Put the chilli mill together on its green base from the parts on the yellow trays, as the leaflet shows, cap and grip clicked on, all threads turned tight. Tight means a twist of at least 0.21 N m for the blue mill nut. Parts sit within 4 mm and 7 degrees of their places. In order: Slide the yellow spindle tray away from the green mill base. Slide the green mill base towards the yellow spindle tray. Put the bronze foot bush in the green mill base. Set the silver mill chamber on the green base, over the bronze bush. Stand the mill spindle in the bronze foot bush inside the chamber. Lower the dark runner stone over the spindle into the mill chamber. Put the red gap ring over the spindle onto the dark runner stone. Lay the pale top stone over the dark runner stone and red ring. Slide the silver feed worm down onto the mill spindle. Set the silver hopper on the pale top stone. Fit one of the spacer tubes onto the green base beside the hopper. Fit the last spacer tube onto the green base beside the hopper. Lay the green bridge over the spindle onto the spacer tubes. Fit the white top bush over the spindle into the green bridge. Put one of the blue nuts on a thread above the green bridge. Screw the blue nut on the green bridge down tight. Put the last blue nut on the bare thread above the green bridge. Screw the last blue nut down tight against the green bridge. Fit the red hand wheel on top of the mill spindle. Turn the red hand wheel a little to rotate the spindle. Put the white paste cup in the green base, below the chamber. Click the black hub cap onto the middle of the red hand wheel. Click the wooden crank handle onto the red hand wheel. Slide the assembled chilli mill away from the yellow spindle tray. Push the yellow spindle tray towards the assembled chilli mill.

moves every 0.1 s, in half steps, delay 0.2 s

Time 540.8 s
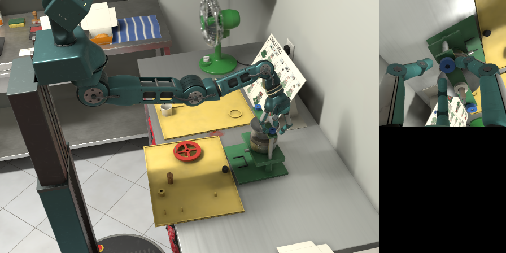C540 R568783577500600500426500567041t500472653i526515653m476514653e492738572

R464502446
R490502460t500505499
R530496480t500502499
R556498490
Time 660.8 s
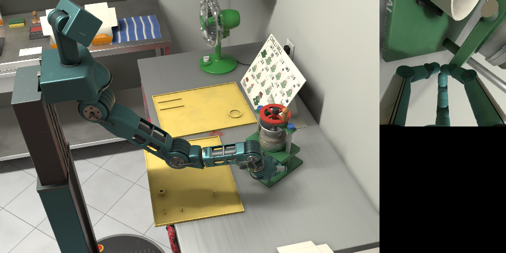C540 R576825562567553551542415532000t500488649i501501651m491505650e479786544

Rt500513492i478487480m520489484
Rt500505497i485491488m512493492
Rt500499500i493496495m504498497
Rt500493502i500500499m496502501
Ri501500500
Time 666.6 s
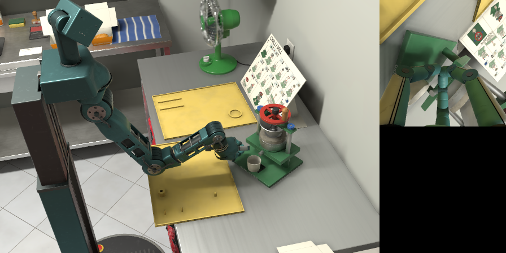C540 R542825591563553556540415535000t500489648i500500647m491505647e453807556

Rt500505497i489494492m510494494
Rt500499500i497498498m502499499
Rt500493503i504502503m495503503
R502500501
R507506508t500497501i502501501m498501501
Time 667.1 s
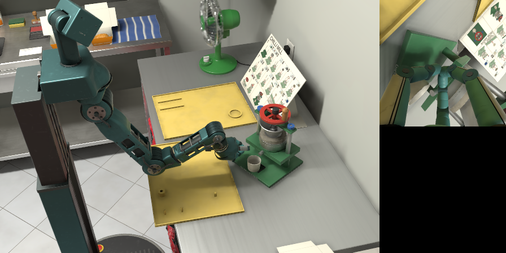C540 R542825591563553556540415535002t500486649i501501648m489506649e454807556

R513512513t500511494i487492490m514492491
R516514515t500522487i475486477m527485479
R517512514t500523486i474485475m528484477
R517512514t500515491i479488481m522488483
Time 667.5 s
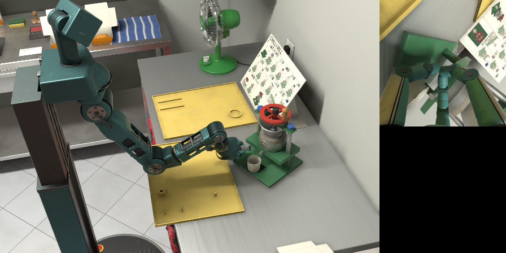C540 R544827593563553556540415535000t500489648i500500647m491505648e455806557

R514508511t500508495i486492489m514492490
R511500512t500502498i493496495m506496496
R508494509t500495502i501501501m498501501
R508490509t500493503i504503503m495503503
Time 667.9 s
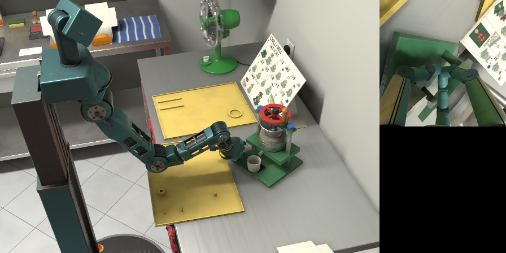C540 R547829596563554556540416535000t500488648i500500647m491505648e457805558

R514486511
R517482514t500504498i494497496m503498498
R517480517501500496500t500517491i480489483m513492489
R520480524t500525485i472484472m521488480
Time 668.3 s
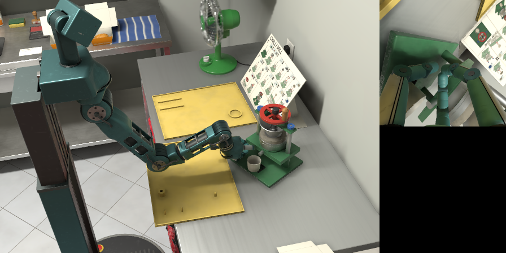C540 R548828596563555555542416535004t500483650i504503650m492504647e458804559

R523480526502502494500t500519489i475485475m519489483
R526480529502504494500t500510494i481489484m513492491
R530478532502504494500t500503498i488493492m507496497
R535478536502504494500t500497501i496497498m500500502
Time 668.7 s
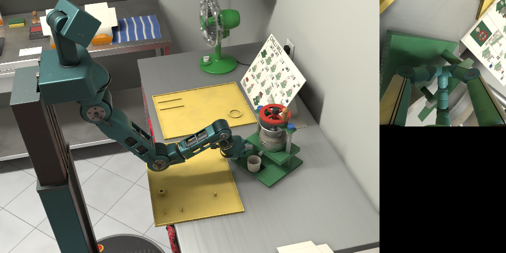C540 R548828596564555554543416534000t500491647i502501647m493504644e458804559

R540476537502504494500t500492504i503502503m493504506
R543476540502506494500t500493503
R545476539501506493500t500496502i501501502m494503505
R548478539501508493500t500511495i489494492m506496497
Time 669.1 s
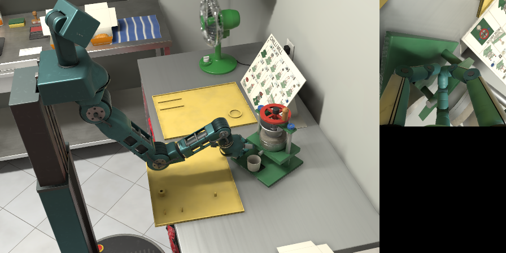C540 R549828597566555551545417533002t500484650i502501648m493504645e459804561

R551478539502508494500t500522488i479488480m517490487
R552478537503510493500t500523486i475486475m520488483
R554478536503508493500t500515491i479488482m516491489
R555478534501508493500t500508495i486492490m510494495
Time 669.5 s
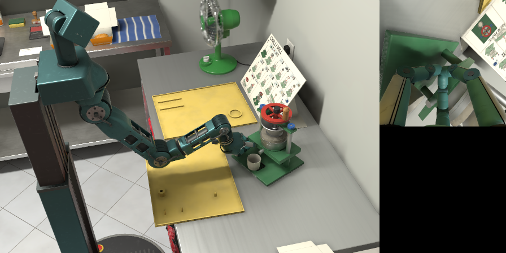C540 R550828600569556547547417530000t500491647i502501646m493504644e460803563

R556480533502510494500t500501499i493496497m503498501
R558480534503510493500t500495502i500500502m496502505
R560480534503510493500t500493503i504502504m493504507
R562480532502510494500
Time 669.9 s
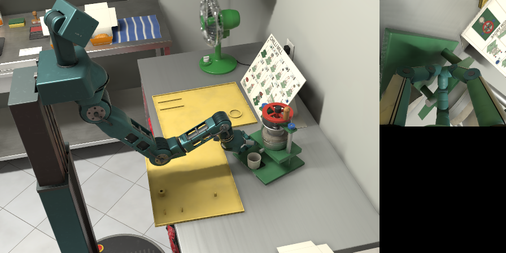C540 R552828602572555542548417527000t500488648i502501647m493504644e461802565

R511510506499500502500t500500501i501500502m496502505
Rt500501500i505503503m494504506
R511508506t500498501i512507504m489506506
Rt500494501i517510503m486508505
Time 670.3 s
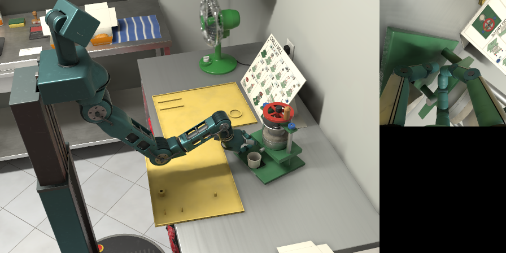C540 R553829602572556541549417528004t500484650i504502650m491505646e460802565

Rt500495502i518511504m485509506
R511494506i517510504m487508506
R511494506t500500501i515509505m489506506
R511494506m491505506
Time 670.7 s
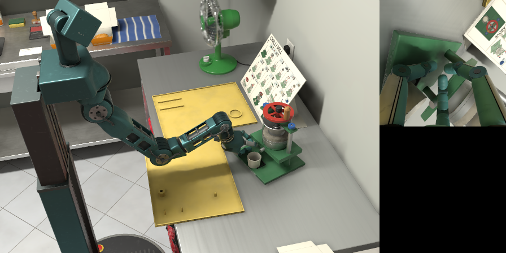C540 R552830601571557541549418528018t500479652i512507649m485508649e460802564

R508494506i513507506m492505506
R508494506m493504505
R508494506i511507505
R506494505m495503503
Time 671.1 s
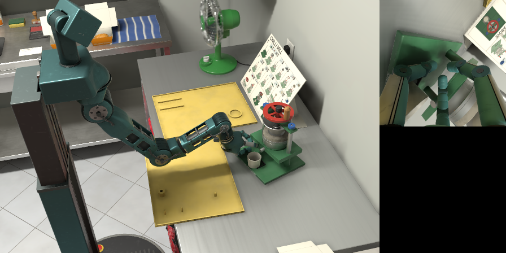C540 R552830601572556541549417528023t500480653i516509652m482510654e459803564

R506494505t500501500m496502502
R505496504m498501501
R503496503
R505496504t500504500i499499501m508495498
R506494505501498498500t500505500i496498500m510494498
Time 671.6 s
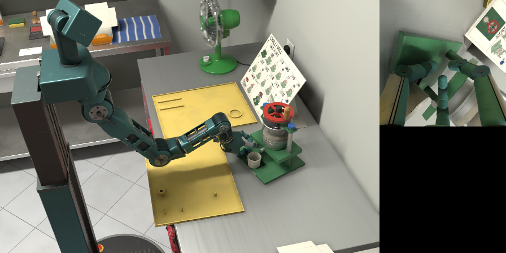C540 R551830601572556541549417528025t500480653i518510653m480511655e458803564

R508494506503498497500t500505500i495497500
R510496503503498497500t500505500i495497500m507496499
R509496502503498497500t500505500i496497500m506496499
R509496502t500505500i496498500m506497499
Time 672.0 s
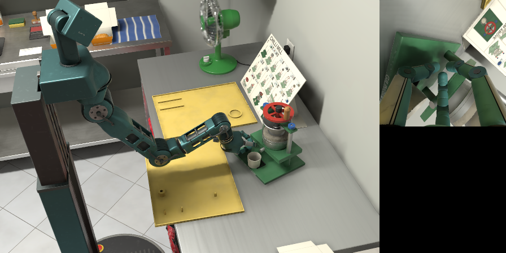C540 R552830602572555543547416528009t500486653i512507652m490506653e459803564

R509494502501498498500t500505500i496498500
R509494502503498497500t500505500i497498501
R510494503t500505499i496498500
R512492504t500504498i497498498m506497497
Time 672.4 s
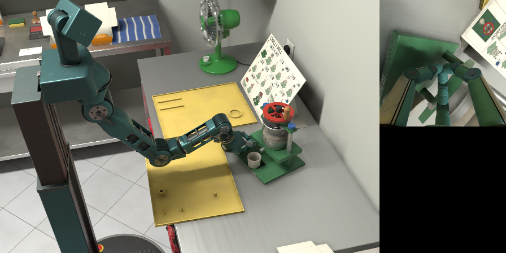C540 R552829602571554545546416528000t500491653i507504653m494504653e459803563

R515488507500500497500t500506497i495497497m507496496
R518486509
R521482512
R526480513503500497500
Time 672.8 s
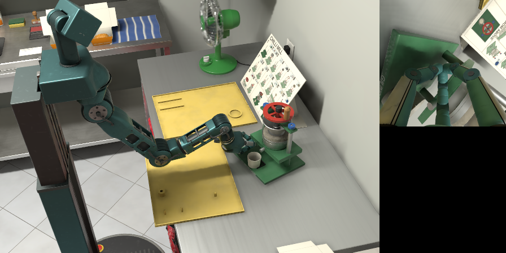C540 R552829602571554545545416529000t500492653i507504653m494503653e459803564

R527478517
R531476520503502497500m506497497
R535474523501504496500i496498498
R538474526502504494500t500505498m505497497
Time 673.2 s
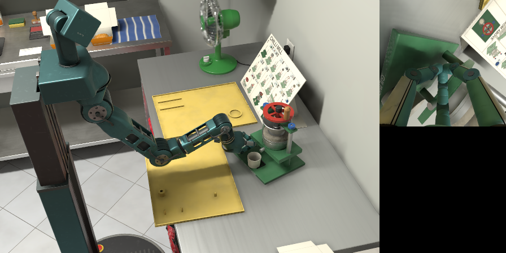C540 R552829602571555545547416528000t500492653i506504652m494503653e460802564

R543472530502504494500i497499498
R545472531502506494500
R546472532503506493500t500505497i498499498m504498497
R548472533503506493500
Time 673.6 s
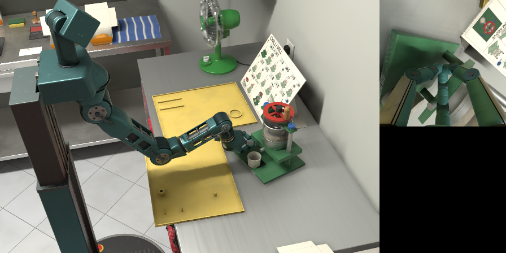C540 R553829603572555542548417527000t500492654i506503652m494503653e461802565

R548470533502508494500i499499498
R549470532502508494500t500504497m503498497
R550470530503508493500i500500499
R549470529503508493500t500504498i500500499m502499498
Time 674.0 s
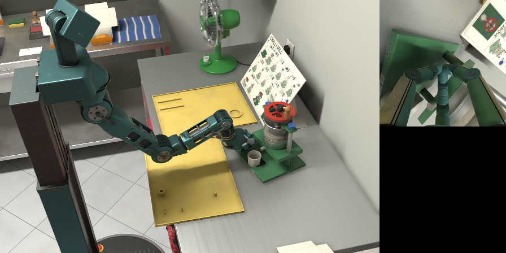C540 R555829606574555538549417525000t500491653i506503651m495503652e462800567

R549470529502508494500
R549470529502508494500i501501499m501499498
R551470529503508493500i501501500
R550470527503508493500t500504498m500500499
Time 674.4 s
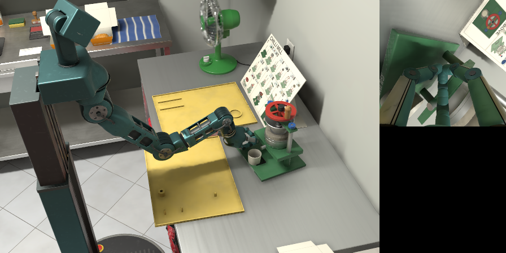C540 R557829608576555534551417522000t500491653i506503650m495503651e463799569

R553470527502508494500i502501500
R553470527502510494500
R551470526t500503498
R546470519502504494500i502501501
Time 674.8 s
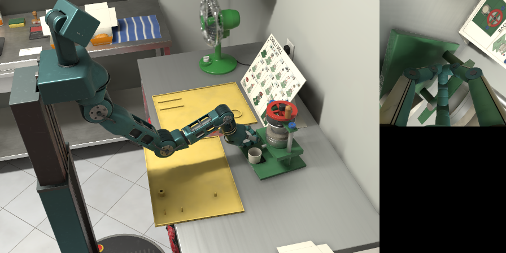C540 R559829610578555529552417519000t500491652i506503649m495503651e464797572

hold
R540470514
hold
hold
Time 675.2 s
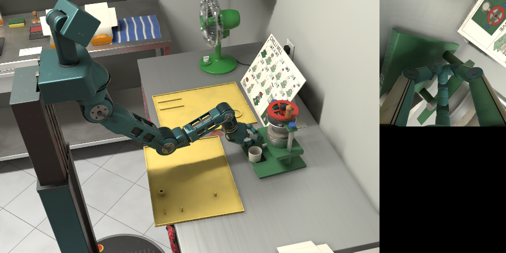C540 R560829611579555527552417518000t500491652i506504649m495503651e465796573

hold
Rt500503499
R538470510
R541470516503504493500
R546470519503508493500t500502498
R550470520502510494500
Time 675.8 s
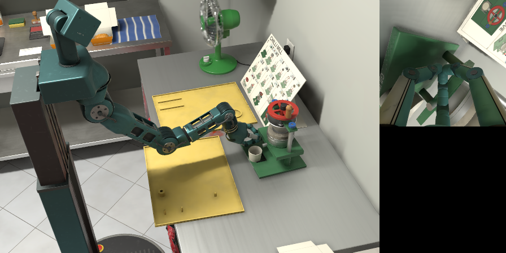C540 R560829611579555527552417518000t500491652i507504649m495503651e465796573

R552470522502508494500
R555470521502508494500
R556470523503510493500
R555470521503510493500
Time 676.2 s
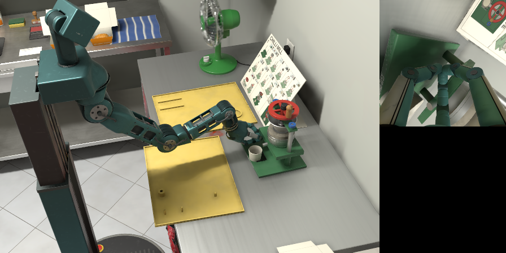C540 R561829613581555522553417514000t500490652i506503649m495503650e467794575

R504506498499496502500m499500500
Rt500499500i505503502m496502501
Rt500496500i507504502m492504501
Rt500493501i507504502m491505502
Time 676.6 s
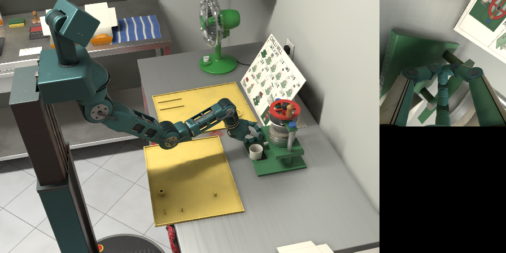C540 R562830613581554521553416514001t500491651i508505650m493504651e466794575

Rt500496501i505503502m491505503
Rt500501501i502501502m496502503
R506494502501502498500i500500501m498501502
R506494502503504497500t500504500i498499500m500500501
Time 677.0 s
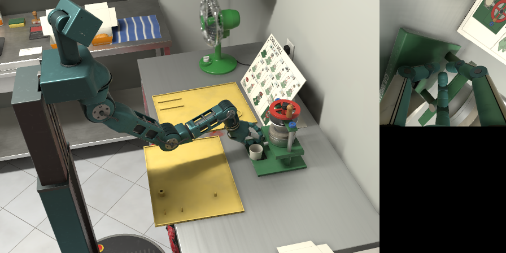C540 R562830613580556521554417514013t500485652i514508652m489506651e467794576

R505492504t500504500i497498500m501499501
R505490504501502496500t500504500m502499500
R506488502501502496500t500504500i498499501m503498501
R509488502t500504500i498499501m503498501
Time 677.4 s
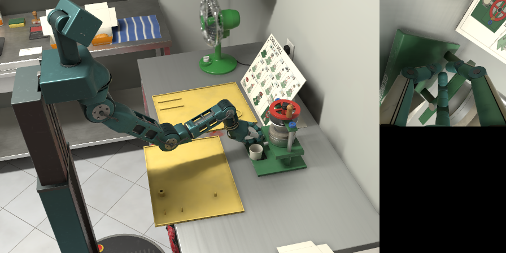C540 R562830614581555520553416513006t500490653i511507652m490506652e466794576

R512486502501502498500t500504500i498499501m503498501
R516486503i497498500m503498499
R520484504t500503499i496498500
R525482505t500505498i498499499m504498498
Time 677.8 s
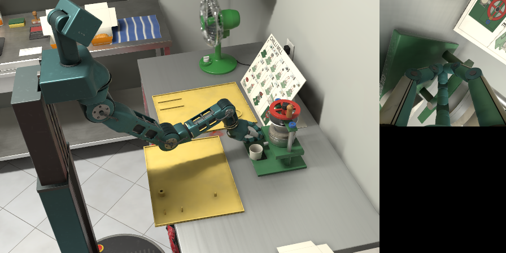C540 R562829614582554519553416512000t500492654i508505652m493504654e466794576

R529478505t500506497i496498498m506497497
R532478508i496498497
R536476509502502494500
R538476510502504494500t500506497i497498498m505497497
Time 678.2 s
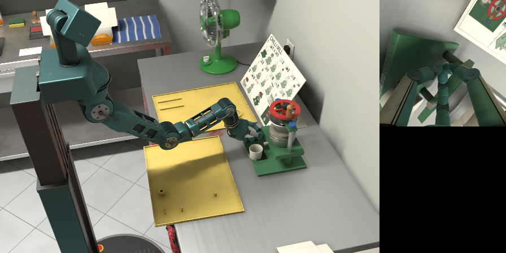C540 R562829614581555518554417512000t500492654i507504652m494503653e467793577

R542476511502504494500
R546474514502504494500i498499498
R548474513t500505497
R550474512502504494500m504498497
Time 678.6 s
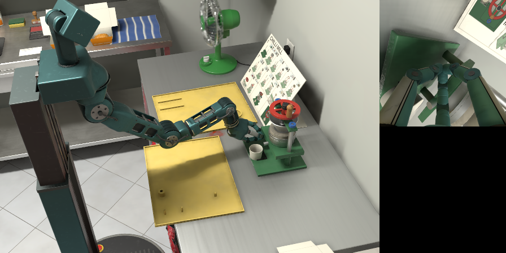C540 R563829614582555517554417511000t500492654i506504652m494503653e468792578

R550474512502504494500i499499499
R550474512502506494500
R550472512503506493500t500505497i499500499m503498498
R550472512503506493500
